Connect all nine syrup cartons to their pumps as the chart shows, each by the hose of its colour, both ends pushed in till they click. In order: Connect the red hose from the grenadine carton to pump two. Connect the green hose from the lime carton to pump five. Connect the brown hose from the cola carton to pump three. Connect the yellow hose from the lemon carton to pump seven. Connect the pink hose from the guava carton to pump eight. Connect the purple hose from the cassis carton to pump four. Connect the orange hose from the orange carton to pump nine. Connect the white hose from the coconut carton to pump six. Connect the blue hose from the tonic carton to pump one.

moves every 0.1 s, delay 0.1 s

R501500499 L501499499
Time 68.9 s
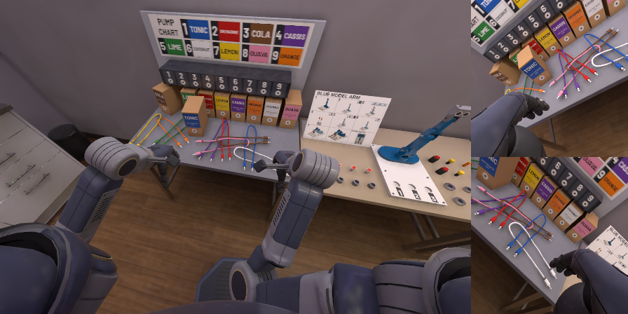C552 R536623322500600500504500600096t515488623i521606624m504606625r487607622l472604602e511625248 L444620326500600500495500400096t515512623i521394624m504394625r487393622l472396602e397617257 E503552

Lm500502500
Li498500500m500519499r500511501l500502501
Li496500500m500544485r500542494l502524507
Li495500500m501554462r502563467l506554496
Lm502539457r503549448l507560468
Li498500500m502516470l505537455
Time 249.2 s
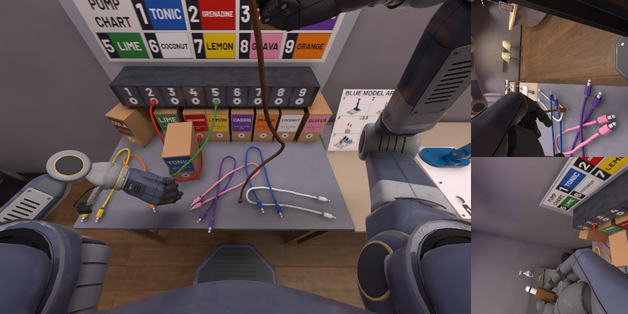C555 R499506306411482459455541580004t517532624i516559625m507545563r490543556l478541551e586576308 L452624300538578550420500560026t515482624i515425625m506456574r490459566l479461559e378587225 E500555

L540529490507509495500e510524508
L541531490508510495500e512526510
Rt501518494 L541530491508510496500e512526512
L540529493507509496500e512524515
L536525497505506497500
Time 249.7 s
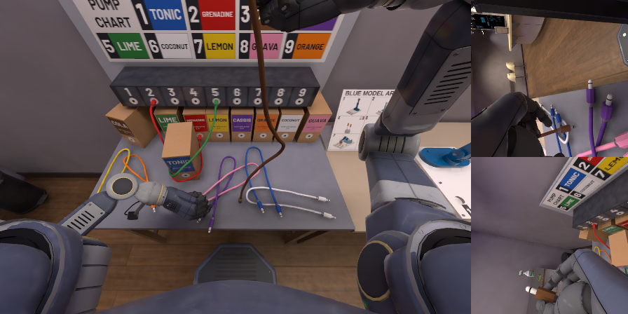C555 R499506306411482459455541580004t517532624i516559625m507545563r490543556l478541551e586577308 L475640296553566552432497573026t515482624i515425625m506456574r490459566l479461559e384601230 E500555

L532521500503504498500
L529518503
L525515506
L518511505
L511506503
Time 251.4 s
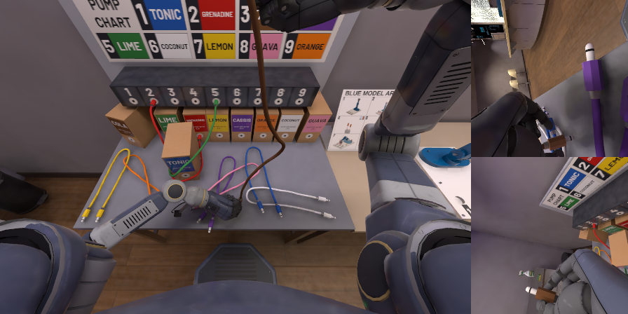C555 R499506306411482459455541580004t516532624i516559625m507545563r490543556l478541551e586577308 L500656301558563552436496577017t515476624i515431625m506456574r490459566l479461559e397618247 E500555

L506501504t500496500i500505500
L502500501t500496500i500505500
Lt500496500i500505500
L500499499t500496500i501505500
Lt500495500
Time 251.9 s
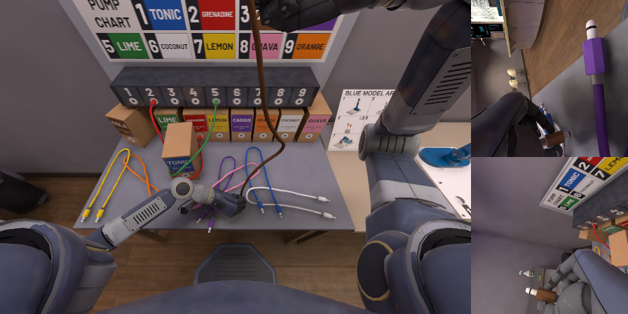C555 R499506306411482459455541580004t515532624i516559625m507545563r490543556l478541551e586577308 L504657303558563552436495577007t515470624i515438626m507456574r490459566l479461559e400620250 E500555

Lt500494498i501506498
L500499499t501487496i502513495m500500497r500500497l501499498
L500497499t502482493i503519492
L500487499i503517493m500500497r500500497l501500497
L500477499500500501500t502482494i503518494m500500497r500500497l500500498
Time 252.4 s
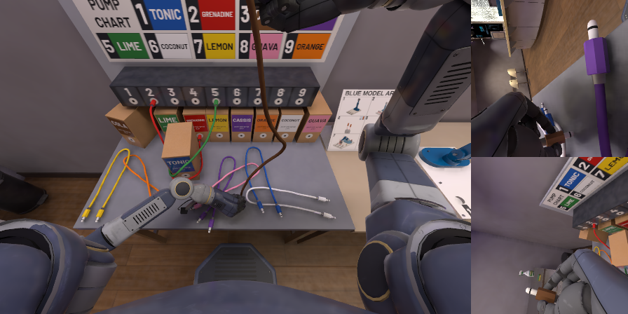C555 R499506306411482459455541580004t515532624i516559625m507545563r490543556l478541551e586577308 L504656303558563552436496577004t515468624i516441625m507456572r490459564l479460558e400620250 E500555

L499472500499499502500i503517494m500500497l500500498
R500500499 L499471501496497504500m500500497r500500497l500500498
R502504499500500499500 L497474503489493511500
R504512499500502496500 L495479506482489517500m500500497r500499497l500499498
R509527500498504491500 L495481508479486519500
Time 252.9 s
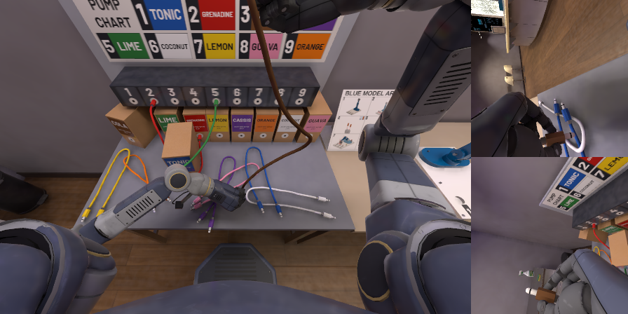C555 R500507306410482459456541580004t515532624i516559625m507545563r490543556l478541551e587577308 L502643304549572549432496574004t515468624i517441626m507456568r490460560l479461554e400617259 E500555

R514540500497506487500 L495481508477485519500t503482494m500500497r500499498l500499498
R517546499498506485500 L494482508475485517500
R516547499498506485500 L494482509475485516500m500499498r500499498l500499498e513473544
R515547499498506484500 L494483510474485515500e512474537
R515547500499506483500 L493483510474484513500e512478528
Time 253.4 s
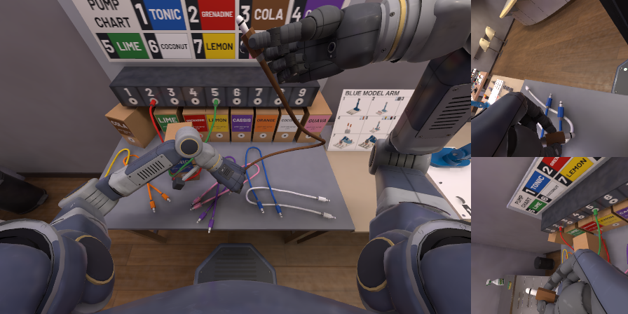C555 R506529307405502469474552581004t515532624i516559625m507545563r490543556l478541551e595584300 L497634308510598518416499554004t515468624i517441626m507456564r490458557l478459552e405606286 E500555

R514548500499505483500 L492483509476482511500
R514548499500505484500e512513481 L491484507479479510500
R514547499500505484500e512512481 L490485504485472509500
R514546500500504483500t503518494e512510481 L490484501491467508500t504482494r499499500
R514547500500503482500e517504477 L490484499494464507500
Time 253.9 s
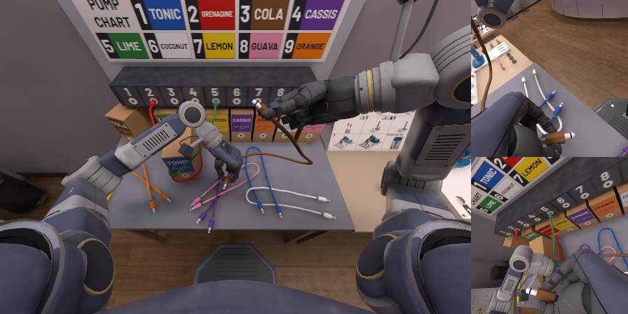C555 R515559308408533480502558582004t515532624i516559625m507545563r490543556l478541551e604593287 L492624311493596474401496511005t515468624i517441626m507455563r490458556l478458551e405597293 E500555

R513547500500503483500e518502475 L489484499493464507500
R514547501500503483500e518499475 L489484500492464506500
R514547501500502483500e514500478 L489484501492464505500
R513544501500501484500e507504484 L489485500491465504500
R511538500501501486500e503506488 L488485499490465503500
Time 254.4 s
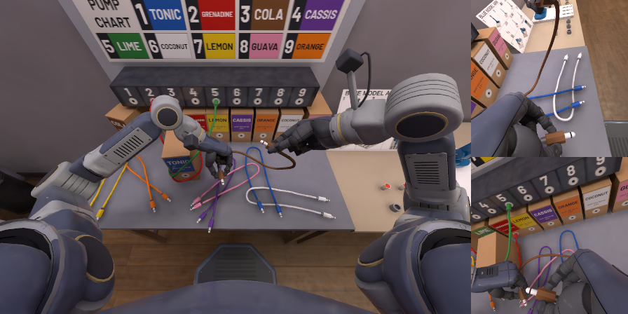C555 R523584309420557483522554581004t515532624i516559625m507545563r490543556l478541551e611594276 L487616311504592460413483454005t516468624i517441626m507455563r490457556l478458551e398594288 E500555

R506523500501500491500 L488484499490465502500
R502508499500500496500 L488484498490465501500
R501501499 L488484498490465499500
L488484498490465498500t504482494e488495487
L488485498490466497500e488494487
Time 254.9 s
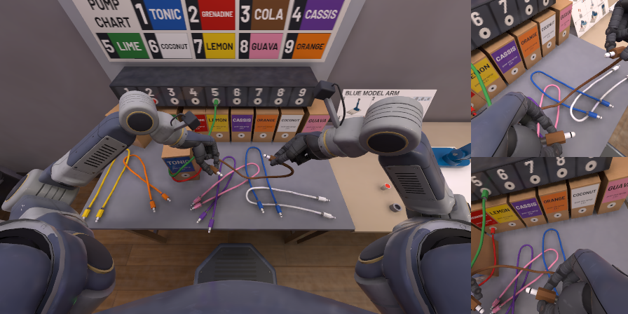C555 R527595310428568484529550581004t515532624i516559625m507545563r490543556l478541551e612596273 L482607310531584455459469414005t516468624i517441626m507455563r490457556l478458551e391592281 E500555

L488485497490466496500e489496487
L488485497491466494500e491496487
L488485497493467494500
L490487496494472494500
L493489496495478495500
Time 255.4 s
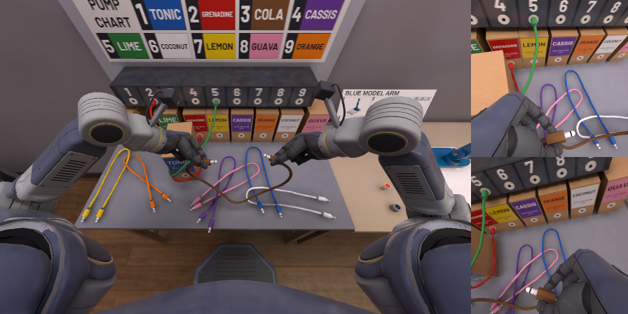C555 R527595310428568484529550581004t515532624i516559625m507545563r490543556l478541551e612596273 L476599310563573473514455412005t517468624i517441626m507455563r490457556l478458551e385589274 E500555

L496494498497487497500
hold
hold
hold
hold
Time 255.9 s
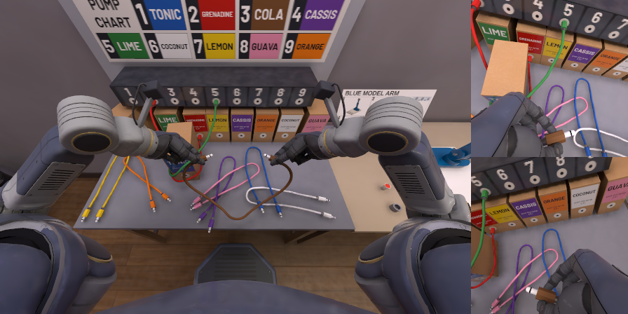C555 R527595310428568484529550581004t516532624i516559625m507545563r490543556l478541551e612596273 L475596310572568484530450419005t517468624i517441626m507455563r490457556l478458551e384589272 E500555

hold
R499500499
hold
hold
hold
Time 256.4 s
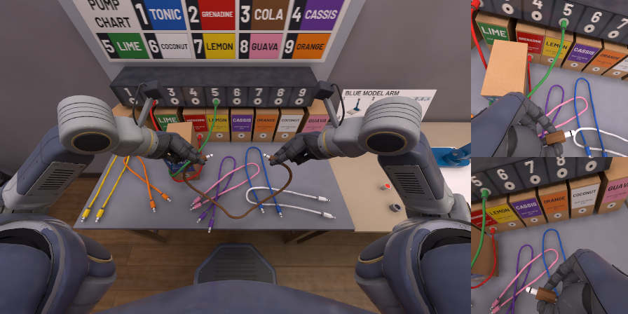C555 R526596310428568484529550581004t516532624i516559625m507545563r490543556l478541551e612596273 L475596310572568484529450419005t517468624i517441626m507455563r490457556l478458551e384589272 E500555

B500502500
B500509500
Lt504482494 B500519500
B500529500
B500539500
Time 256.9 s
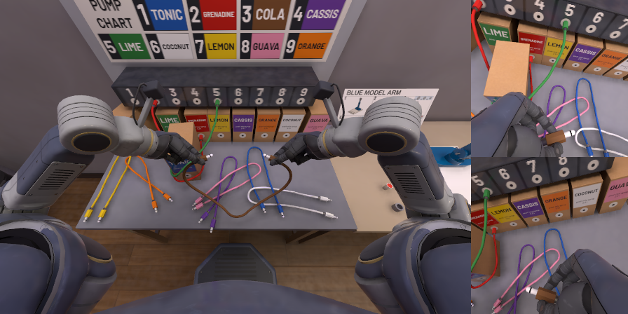C555 R526596310428568484529550581004t516532624i516559625m507545563r490543556l478541551e610596273 L474596310571568484530450419005t517468624i517441626m507455563r490457556l478458551e382589272 E500555

B500547500
B500553500
B500558500
B500562500
B500565500
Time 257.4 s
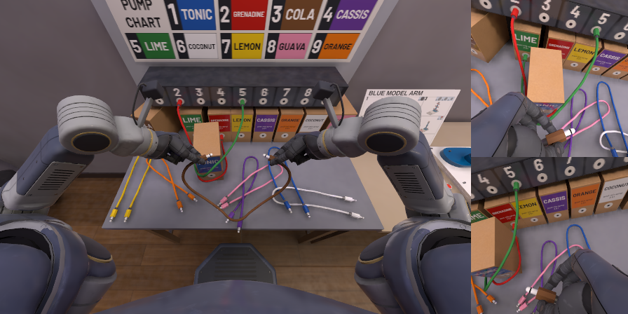C555 R526596310428568484529550581004t516532624i516559625m507545563r490543556l478541551e612596273 L475596310572568484530450419005t519468624i517441626m507455563r490457556l478458551e384589272 E500555

B500566500
B500565500
B500563501
B500559501
Lt501482494i501518493 B500554500
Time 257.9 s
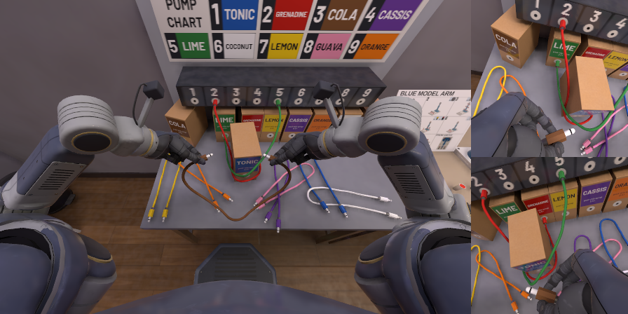C555 R527596310429568484529550581004t516532624i516559625m507545563r490543556l478541551e612596273 L475596310572568484529450419005t519468624i517441626m507455563r490457556l478458551e384589272 E500555

B499547500
B499539500
B500530500
B501521500
R503500499500500500500 B500511500
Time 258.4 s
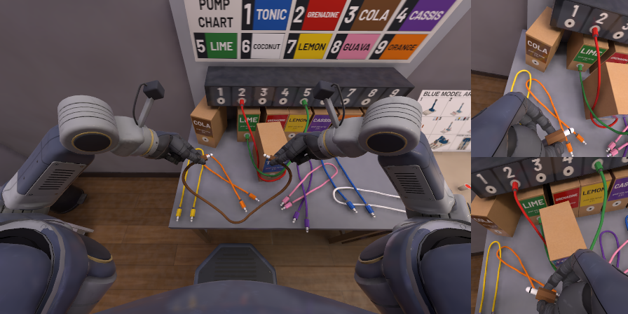C555 R527595310429568484529550581004t516532624i516559625m507545563r490543556l478541551e613596273 L475596310572568484529450419005t518468624i516441625m507455563r490457556l478458551e385589273 E500555

hold
Lt500482494
hold
hold
hold
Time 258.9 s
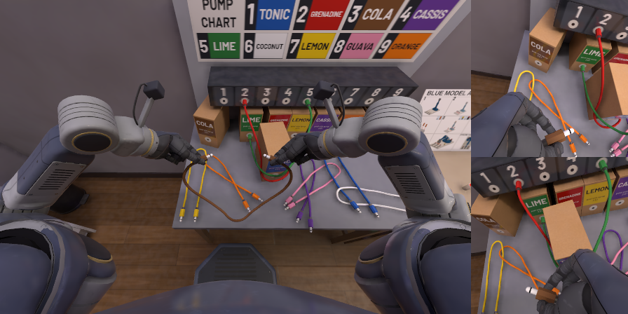C555 R526596310429568484529550581004t516532624i516559625m507545563r490543556l478541551e611596273 L475596310571568484529450419005t518468624i516441625m507455563r490457556l478458551e383589272 E500555

hold
hold
hold
hold
Lt499482495i503518493
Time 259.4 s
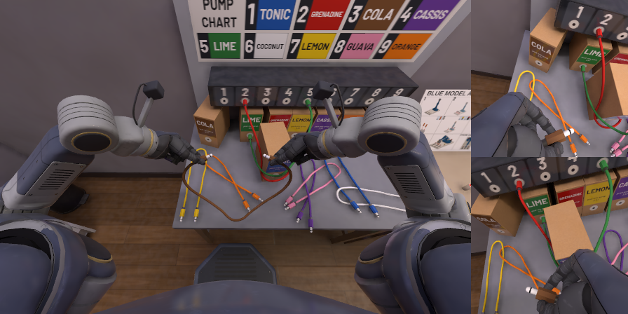C555 R526596310429568484529550581004t516532624i516559625m507545563r490543556l478541551e612596273 L475596310572568484529450419005t517468624i516441625m507455563r490457556l478458551e384589272 E500555

hold
hold
hold
Lt502482494
hold
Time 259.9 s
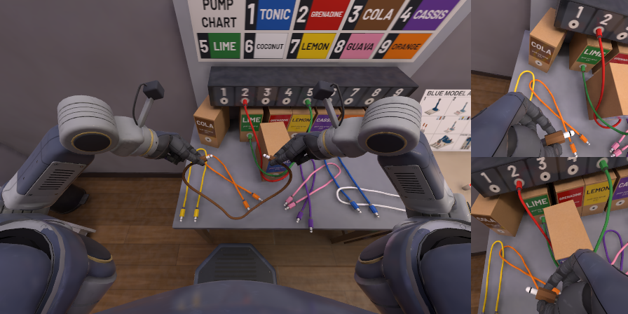C555 R526596310429568484529550581004t516532624i516559625m507545563r490543556l478541551e612596273 L475596310572568484529450419005t515468625i516441625m507455563r490457556l478458551e384589272 E500555

hold
R501501505499504500500 L498505503499498500500
R501502513498508500500 L496511509498495500500
R502504525496514500500 L493519518497490500500
R502506535495520500500 L491527525496487500500
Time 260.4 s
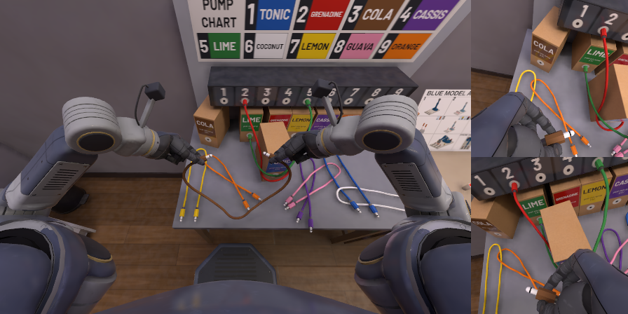C555 R527596314427568488536552577004t516532624i516559625m507545563r490543556l478541551e611595276 L474599313573568486534448421005t515468625i516441625m507455563r490457556l478458551e384592271 E500555

R503507540494524500500 L490532529495485499500
R503507542494525500500e491489522 L489533530495484499500e505513495
R503507542494525501500e490490522 L488533529495483499500e505511497
R503508541494525502500e487493521 L489533529496483499500
R503508542494526503500e485495521 L489533530496484499500
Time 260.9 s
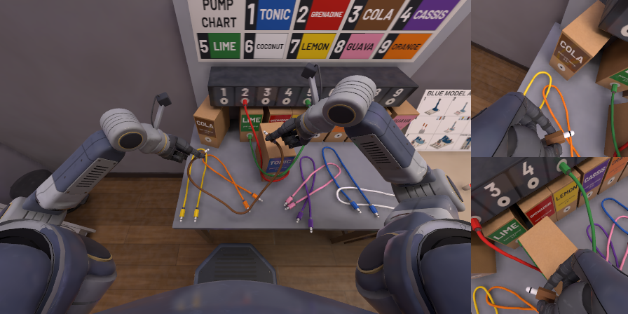C555 R528601338427567513564561547004t516532624i516559625m507545563r490543556l478541551e605590288 L468617330576565502553440440005t515468625i516441625m507455563r490457556l478458551e388600268 E500555

R502507542495526503500e483495521 L489533530495484499500
R502507542495526504500e482495521 L489533530495483498500
R502507542496525504500e481495520 L490533530496483497500
R502506540497521504500e481496518 L490533529496484497500
R501506536498517503500t501518494e482495516 L490532529496484498500
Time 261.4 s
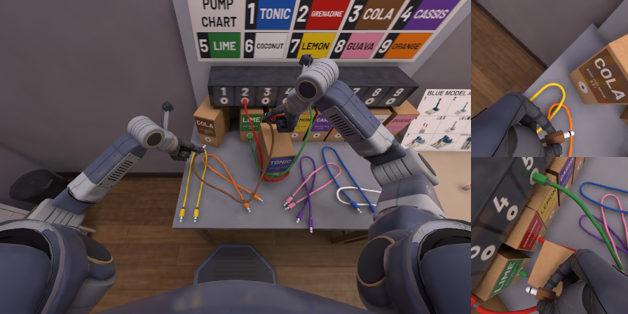C555 R529604361434565538573568511004t516532624i516559625m507545563r490543556l478541551e597588297 L463634346576563517564434461005t515468625i516441625m507455563r490457556l478458551e392605269 E500555

R501505530499511502500e485494513 L493529527497486498500
R501503524 L497525526498490498500
R501501516500501500500 L502520523499494499500
R501500509 L505516519
L505510513
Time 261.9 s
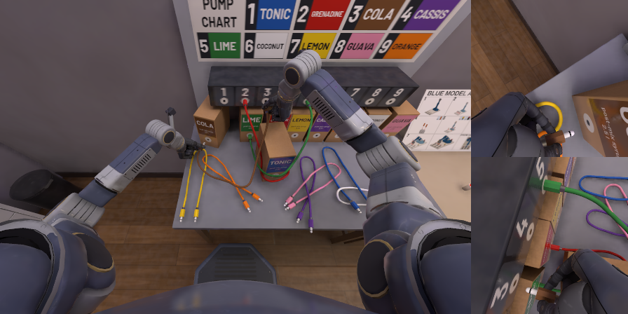C555 R530607377439564547571570496004t515532624i516559625m507545563r490543556l478541551e590585303 L460650363573561530568429480005t515468625i516441625m507455563r490457556l478458551e400609276 E500555

L503505508
R500499498 L502502503
hold
hold
L500499499
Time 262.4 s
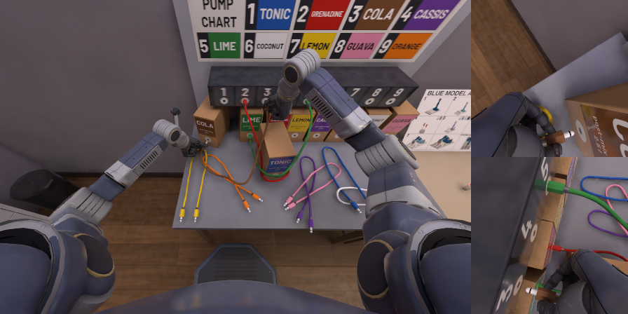C555 R530607378439564547571570496004t515532624i516559625m507545563r490543556l478541551e590585303 L461653366573561530568429480005t515468625i516441625m507455563r490457556l478458551e402609278 E500555

hold
hold
L501498499
hold
hold
hold
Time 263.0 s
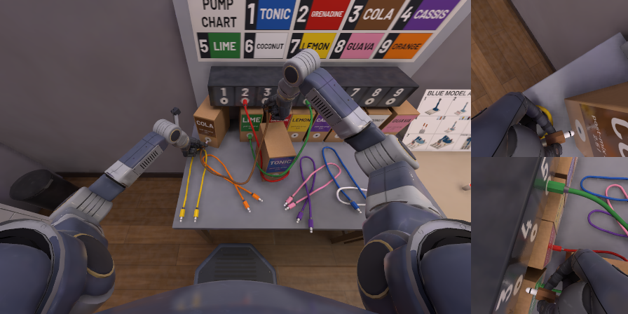C555 R530607378439564547571570496004t515532624i516559625m507545563r490543556l478541551e590585303 L461652366573561530568429480005t515468625i516441625m507455563r490457556l478458551e402609278 E500555

R501499502500501500500 L501500502503499499500
R501499505500502500500 L502500505504498499500
R501499505 L503500506503498499500
R501500503501501500500 L503500506
R501499503 L502500504t503482494
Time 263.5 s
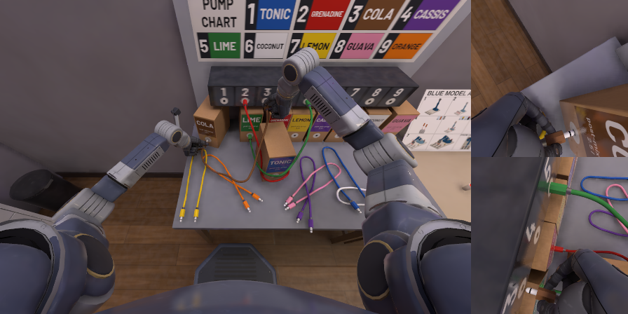C555 R530607380440564548571570495004t515532624i516559625m507545563r490543556l478541551e589585304 L462653369573559534567429478005t515468625i516441625m507455563r490457556l478458551e403610278 E500555

R500499503 L501499502e500495505
R500499504
R500500504
hold
R501499500
